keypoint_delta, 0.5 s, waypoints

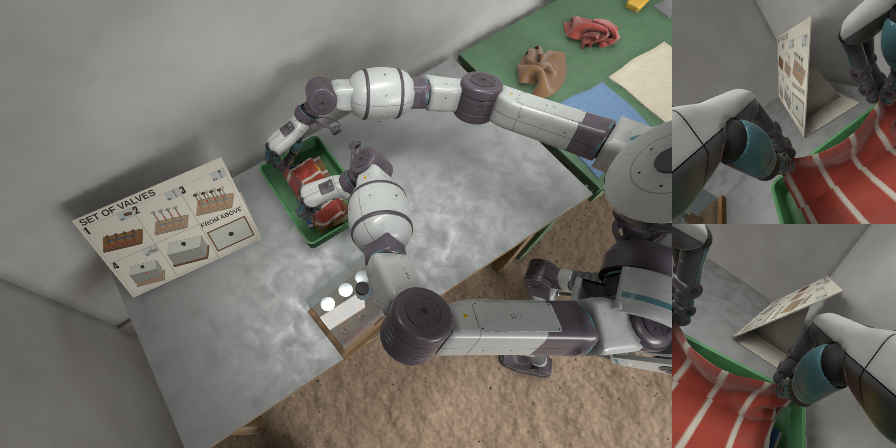R -235 1141 729, -20 97 -12, -84 -23 -48, 0, tips 19 48 154, 30 63 155, 6 63 155. L -147 1137 572, -30 95 -4, 90 29 32, 0, tips 22 -48 154, 31 -64 155, 6 -63 154. Base. Camera 1268, -6 91 42, 100 6 0

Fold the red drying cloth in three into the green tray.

R521516515499499497499499497t506533486i498480491m501489494 L520516515502500497502500497t504467486i497523490m500507496 B500500500
